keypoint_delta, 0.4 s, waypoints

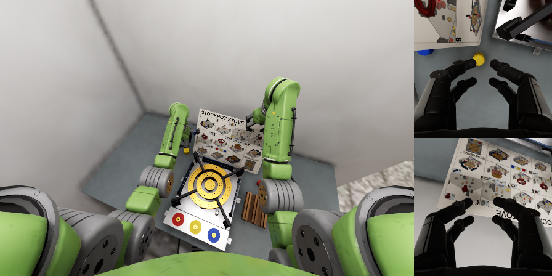R 230 518 425, 2 96 27, -100 0 8, 34, tips 18 -25 146, 18 25 146, -18 25 146, -18 -25 146. L -124 708 454, 1 100 -2, -18 -2 -98, 22, tips 19 19 147, 18 -19 146, -18 -19 146, -18 19 147. Base. Head 0 55. Camera 835, 0 82 57, 100 0 0

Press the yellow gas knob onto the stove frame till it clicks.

R500500500505500499496500500t500500500i500501500m500501500r500500500 L489544511507500507493499499t500501499i500500500m500500500r500501499 B500500500
